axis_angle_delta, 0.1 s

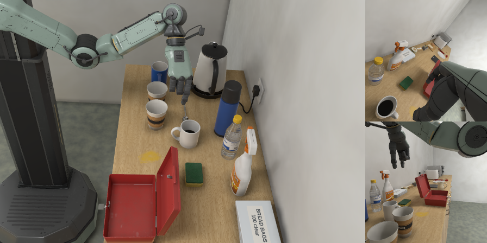R 175 680 308, 0 0 -100, 99 15 0, 56, tips 20 3 149, 20 104 150, 8 53 90, -13 48 80. Camera 1207 576 1186, -71 8 -70, 3 100 9

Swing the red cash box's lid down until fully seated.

position: 4.7 -1.6 -0.2; rotation: 0.00 0.00 1.00 5.0; gripper: 4.8; thumb: 0.0 0.5 0.0; index: 0.0 -0.4 0.0; middle: 0.0 0.0 0.0; ring: 0.0 0.0 0.0
